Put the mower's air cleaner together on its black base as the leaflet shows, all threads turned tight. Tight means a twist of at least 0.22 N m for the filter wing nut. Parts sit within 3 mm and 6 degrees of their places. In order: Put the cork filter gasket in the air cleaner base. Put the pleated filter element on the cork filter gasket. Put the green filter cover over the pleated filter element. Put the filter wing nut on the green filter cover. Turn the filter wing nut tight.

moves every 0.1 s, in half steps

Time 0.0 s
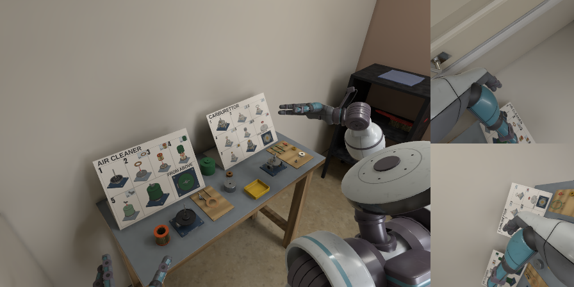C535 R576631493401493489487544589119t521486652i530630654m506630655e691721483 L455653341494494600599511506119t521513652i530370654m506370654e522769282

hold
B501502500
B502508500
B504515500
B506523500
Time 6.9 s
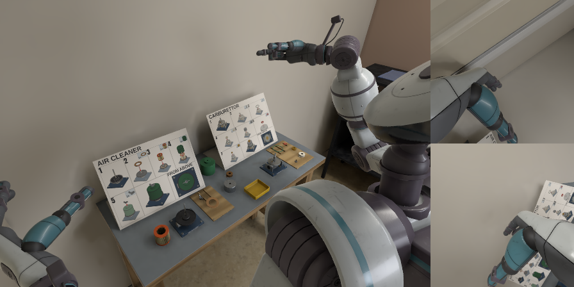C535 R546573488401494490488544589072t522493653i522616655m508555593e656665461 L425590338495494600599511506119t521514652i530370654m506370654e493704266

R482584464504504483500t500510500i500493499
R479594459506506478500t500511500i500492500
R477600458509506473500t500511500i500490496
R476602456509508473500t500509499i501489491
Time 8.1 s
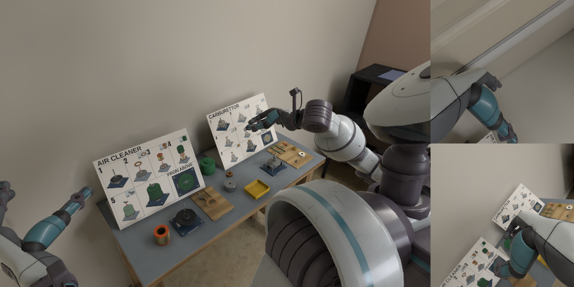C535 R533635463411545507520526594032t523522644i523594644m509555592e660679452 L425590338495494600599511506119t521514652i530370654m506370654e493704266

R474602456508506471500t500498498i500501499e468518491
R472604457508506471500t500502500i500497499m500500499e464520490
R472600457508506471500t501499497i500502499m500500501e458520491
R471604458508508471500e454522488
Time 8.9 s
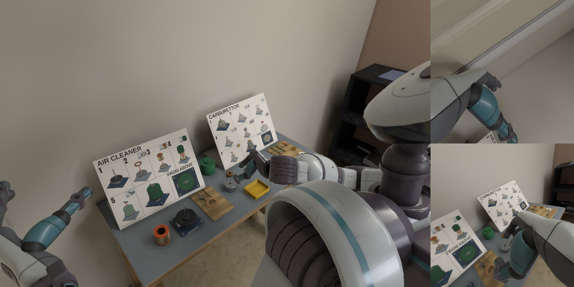C535 R522678446435573522535504594035t523520640i523596641m508555593e643688447 L425590338495494600599511506119t521513652i530370654m506370654e493704266

R470572484503502486500e470518484
R478552494e485512489
R487526499e493506494
R496510501
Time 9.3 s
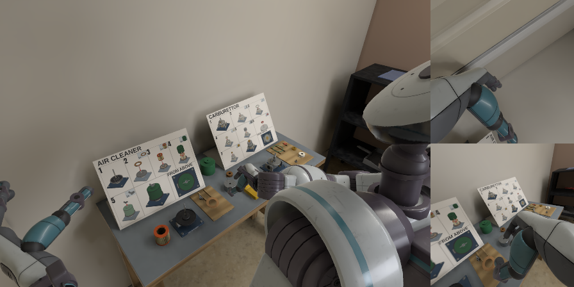C535 R518690444440577524536500593035t523520640i523596641m508555593e639690444 L425590338495494600599511506119t521513652i530370654m506370654e493704266

hold
hold
hold
R496508501500502500500
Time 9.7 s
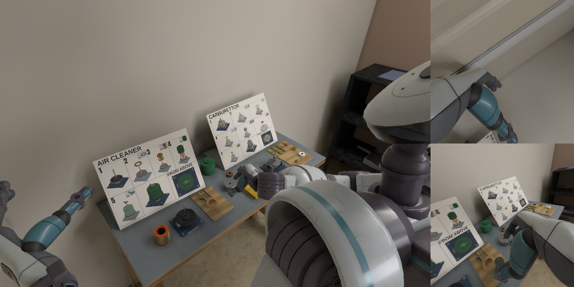C535 R518690445440576523536500593035t523520640i523596641m508555593e640690444 L425590338495494600599511506119t521513652i530370654m506370654e493704266

R493522503
R486544503500506500500
R483562505500508500500e495520481
R477584507500512500500e488524475
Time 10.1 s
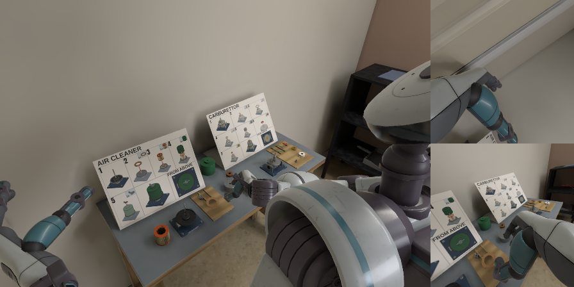C535 R515700446441577526540500591035t523520640i523596641m508555593e639694441 L425590338495494600599511506119t521513652i530370654m506370654e493704266

R472590511500514500500e484526470
R470588512500514500500e479528468
R471572514500512500500e477522475
R477550511500508500500e481514484
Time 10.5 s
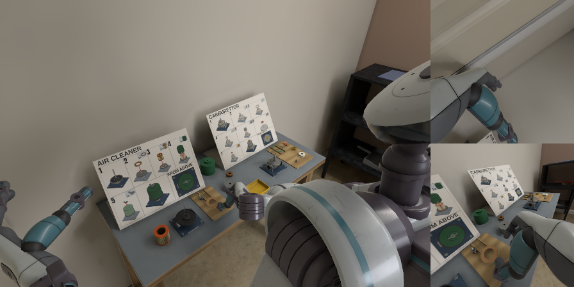C535 R509717448444577531548500587035t523520640i523596641m508555593e634699435 L425590338495494600599511506119t521514652i530370654m506370654e493704266

R484528508e488508492
R493512503e497502497
hold
hold
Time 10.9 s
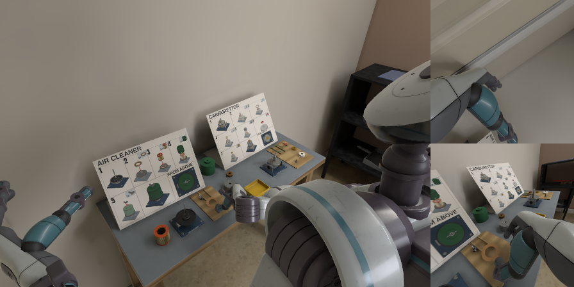C535 R508719449444577532549500587035t523520640i523596641m508555593e633699434 L425590338495494600599511506119t521513652i530370654m506370654e493704266

hold
R490504506
R478508515
R460514524
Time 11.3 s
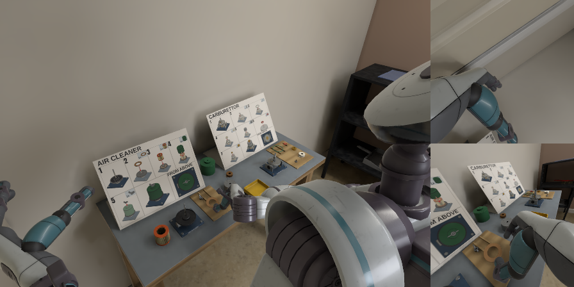C535 R505720451444577532549500587035t523520640i523596641m508555593e631699434 L425590338495494600599511506119t521513652i530370654m506370654e494704266

R452518530e462494502
R458526523e468496500
R474530517e484500498
R490528506e497504493
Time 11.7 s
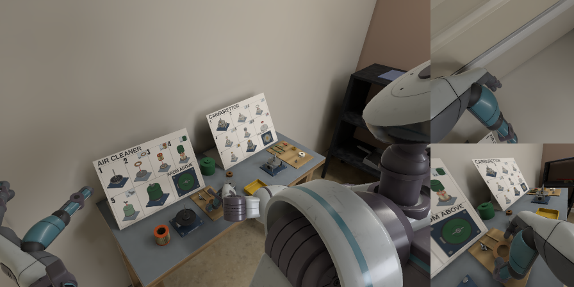C535 R498725455445577531549500587035t524520640i523596641m508555593e625699434 L425590338495494600599511506119t521513652i530370654m506370654e493704266

R498520501501500502500t500502496i500498497e502504495
R500514500t501505493i502495494
R500510500
R498504501t500504497i501496497
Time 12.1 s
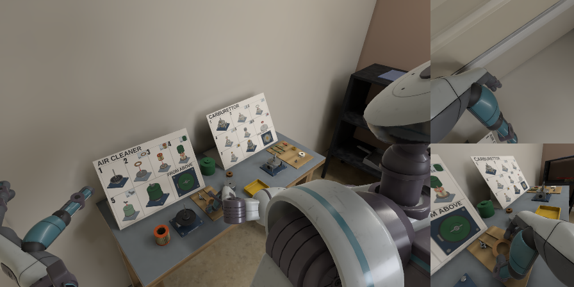C535 R497728455444576532549500587028t524525634i525591636m508555593e626700433 L425590338495494600599511506119t521513652i530370654m506370654e494704266

R498502501t500499502i499500500
R498504501t500501500i500498499m500500497
Rt500500499i500499500m500499500
R500504500t500503499m500500501
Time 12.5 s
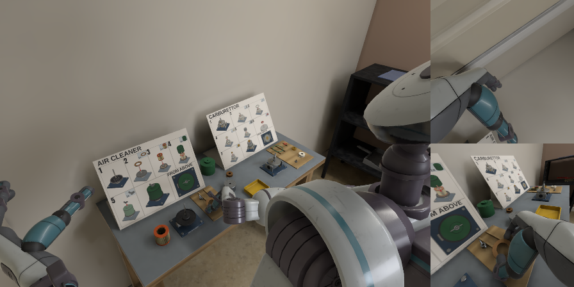C535 R497729455444576532549500587026t524525633i525590635m508554592e625700433 L425590338495494600599511506119t521514652i530370654m506370654e493704266

Rt500505499
hold
Rt500504500
hold
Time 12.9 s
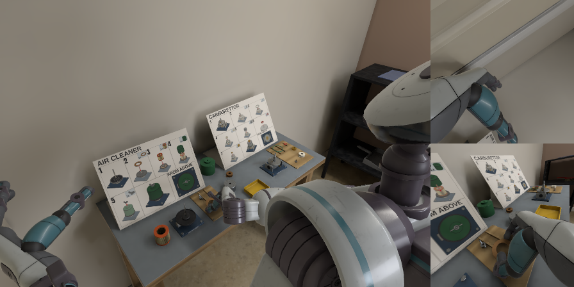C535 R497729455444576532549500587022t525530633i525590635m508555593e626700432 L425590338495494600599511506119t521513652i530370654m506370654e493704266

hold
R500498500t499492501i500503500
R500492500t498486507i499506505
R500488500502500499500t497486507i498507507
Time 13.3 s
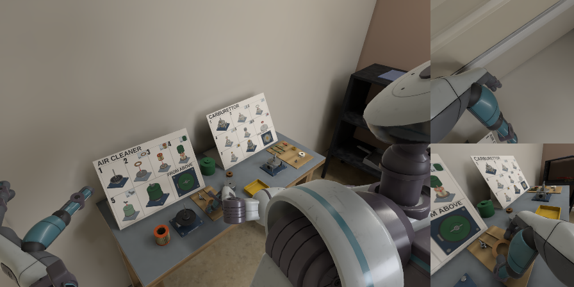C535 R497728455444576532549500587033t524521637i524594638m508555593e626700433 L425590338495494600599511506119t521513652i530370654m506370654e493704266

R499484498506500498500t498495504i499504505
R501484497509500494500t499500501
R501484497509500494500t500502500
R500490500507500495500
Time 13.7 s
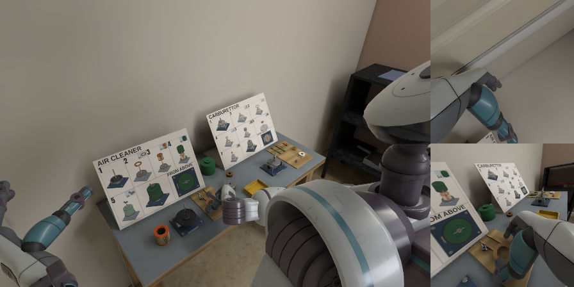C535 R497725455446576536549494587036t522519640i523597642m508555593e624699433 L425590338495494600599511506119t521513652i530370654m506370654e493704266

Rt501501500
hold
hold
hold
R499508496
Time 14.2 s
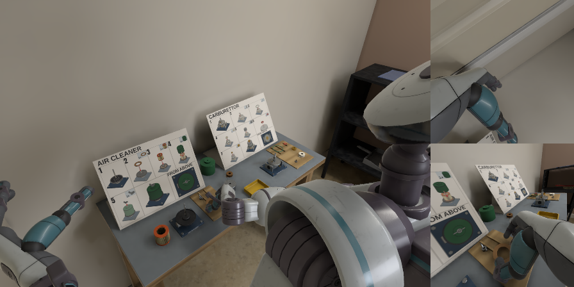C535 R497725455447577536549493587035t523520640i523597642m508555593e624699434 L425590338495494600599511506119t521513652i530370654m506370654e493704266

R498514494e497502499
R497518493e499502498
R497516497t500502497i500498497e499502498
R497512499t501505493i501495493
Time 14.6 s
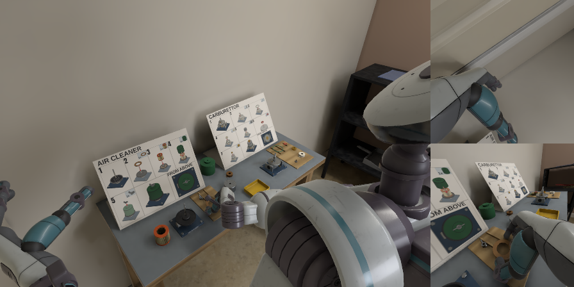C535 R497728454447576536549493587033t523521638i523595640m508555593e623699433 L425590338495494600599511506119t521513652i530370654m506370654e493704266

R500508500i501495494
R500504500t501504497i501495497
R498504501t500499502i500499500
R498504501t499501503i500497500m500500498
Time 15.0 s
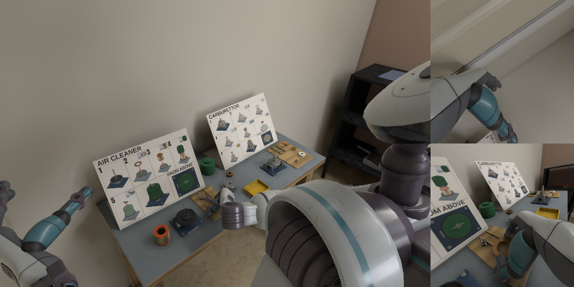C535 R497729454447576536549493587030t524523635i524593636m508555593e623699433 L425590338495494600599511506119t521513652i530370654m506370654e493704266

R498504501t499502502i500496500m500499496
Rt500503500i501496499
Rm500500496
Rt499503499m500500496
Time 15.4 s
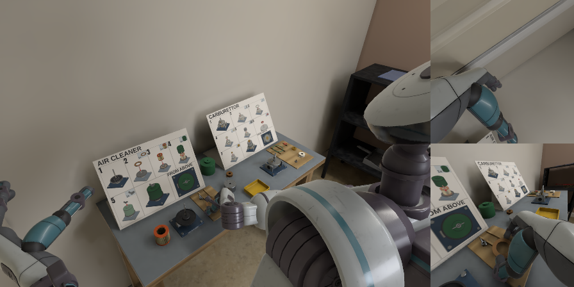C535 R497729454447576536549493587029t525524636i525592636m508554588e623699432 L425590338495494600599511506119t521513652i530370654m506370654e493704266

Rm500500496
Rm500500496
hold
Rm500500497
R498498501m500501497
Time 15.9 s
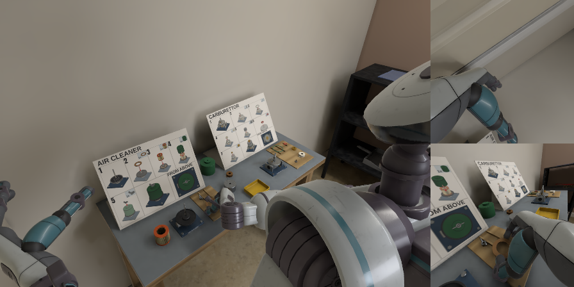C535 R497729454447577536549493587030t525523636i525592636m508554583e623699432 L425590338495494600599511506119t521513652i530370654m506370654e493704266

R498486501
R497472499500496500500
R499460498500488500500e513482523
R501460497500476500500e529474536
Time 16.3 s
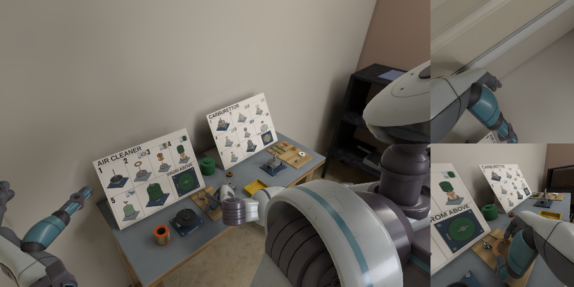C535 R496723454445577533544493589030t524523636i525592636m508555581e624698434 L425590338495494600599511506119t521513652i530370654m506370654e493704266

R501462497500468500500e544468541
R498464494500462500500e550468540
R497462493501460502500e551464542
R496466491500458500500e550464540
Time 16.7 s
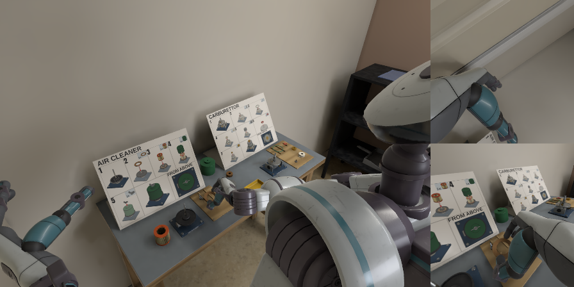C535 R495716452438576518520493598030t524523636i525592636m508555581e632691443 L425590338495494600599511506119t521513652i530370654m506370654e493704266

R494466491498458501500e548460539
R492464490498460501500e543456539
R493466488498460501500e541456538
R490468487498458501500e537454535
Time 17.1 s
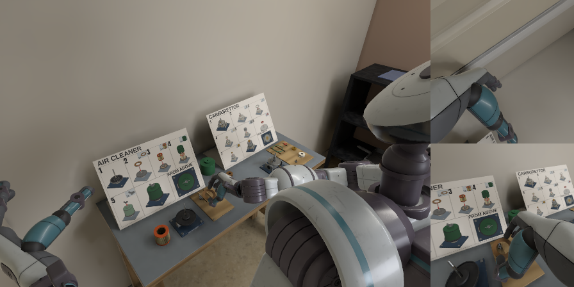C535 R494709449436577500492493599030t523523636i525592636m508555581e641683450 L425590338495494600599511506119t521513652i530370654m506370654e493704266

R488468485499458503500e533452534
R487468484501460502500e527450535
R487472484500460500500
R483474483498460501500
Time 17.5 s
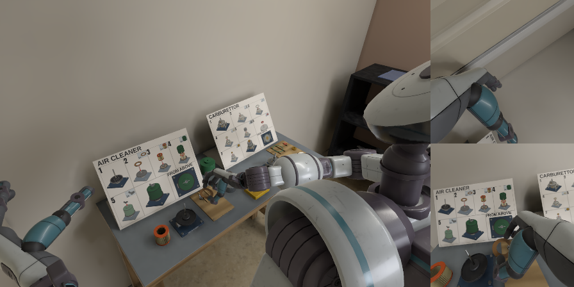C535 R491703445438577483465492593030t523523636i525592636m508555581e646674457 L425590338495494600599511506119t521513652i530370654m506370654e494704266

R481478484498462501500
R483484483498470501500
R483488485498480501500e492470518
R487494488498490501500e489482511
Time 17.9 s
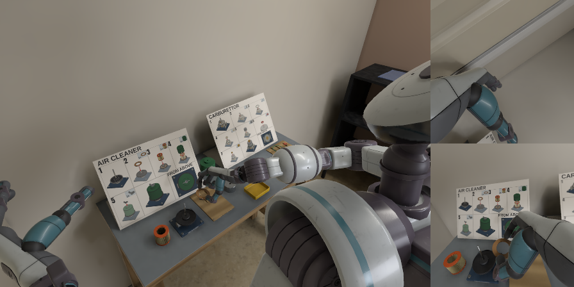C535 R488700442442576472449493586030t523523636i525592636m508555581e646666462 L425590338495494600599511506119t521513652i530370654m506370654e493704266

R491498495
hold
hold
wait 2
R489498494
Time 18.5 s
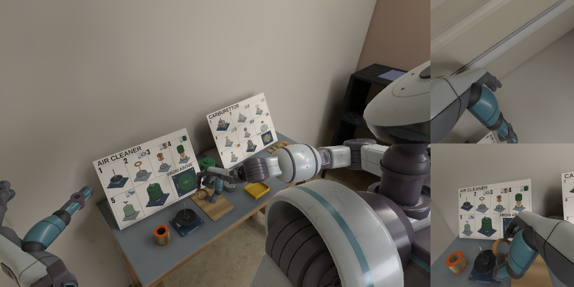C535 R487700441442576471448493585030t523523636i525592636m508555581e645665462 L425590338495494600599511506119t521514652i530370654m506370654e493704266

R477496485
R457484474497498497500
R444474466495498498500e432490503
R439474466495498498500e430488502
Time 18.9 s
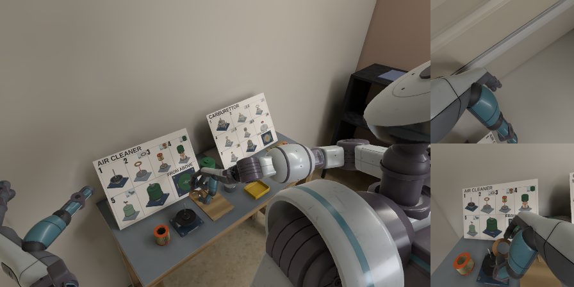C535 R480697436443576469447495585030t523523636i525592636m508555581e636665462 L425590338495494600599511506119t521514652i530370654m506370654e493704266

R449494468495500498500e440498496
R465526477495500498500e461516487
R480558486e479532480
R491582495497500499500e497542475
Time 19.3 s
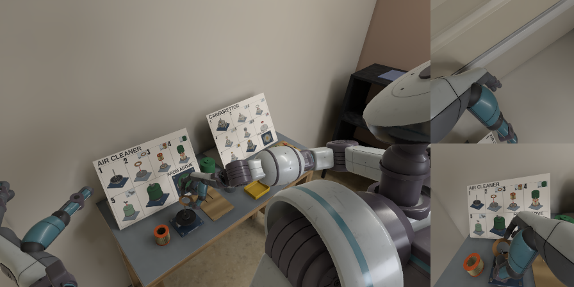C535 R472701431445576466447499585030t523523636i525592636m508555581e627667460 L425590338495494600599511506119t521513652i530370654m506370654e493704266

R495584498e502544473
R498574501e506538476
R499564498t501503499i500497499e505532481
R502544499e506522487
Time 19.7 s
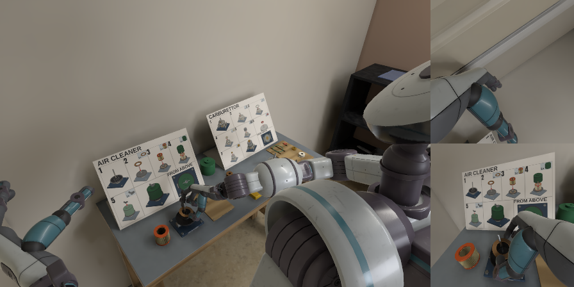C535 R471715431445576465447500585030t523523636i525592636m508555581e628674456 L425590338495494600599511506119t521513652i530370654m506370654e493704266

R500528500e503514490
R501518502e502508493
R500516500
R497510499
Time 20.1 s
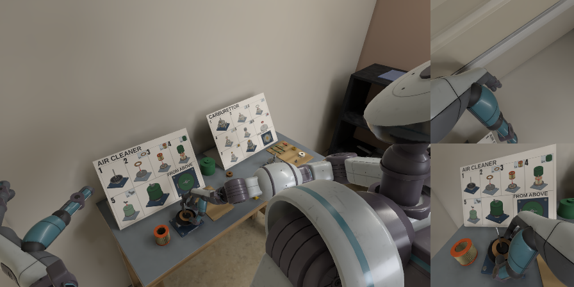C535 R471721431445576466447500585030t524523636i524592636m508555581e628677454 L425590338495494600599511506119t521513652i530370654m506370654e493704266

hold
R495502498
R495502498
hold
